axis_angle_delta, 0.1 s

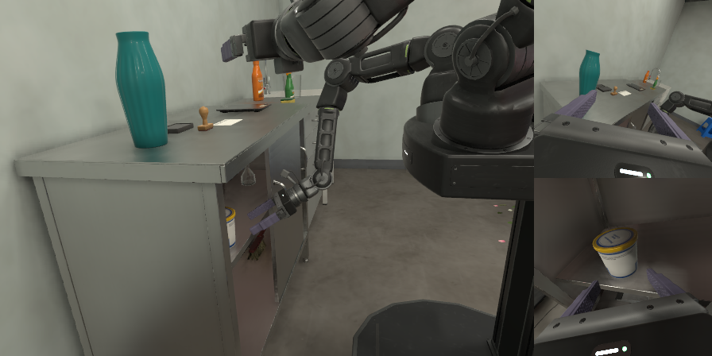R 613 -90 610, 81 34 -47, 39 -92 1, 99. L 439 260 1116, 58 -81 -7, -81 -58 4, 110. Camera 251 861 1092, 29 -90 -31, -96 -28 -7

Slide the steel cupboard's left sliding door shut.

right position: -4.9 -1.2 0.5; rotation: 0.03 0.16 -0.99 3.6; gripper: 6.4
left position: 0.0 0.0 0.0; rotation: 0.89 -0.24 0.38 0.1
